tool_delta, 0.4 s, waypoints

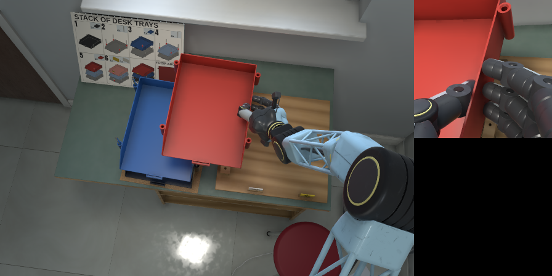R 143 1214 533, -29 67 68, 94 35 6, 0, tips 0 -14 176, 30 7 177, 0 9 178, -30 11 179. Camera 1522, 0 94 34, 100 0 0

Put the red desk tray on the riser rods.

R465355541499500502501t500522488i500497499m500491496r500486495
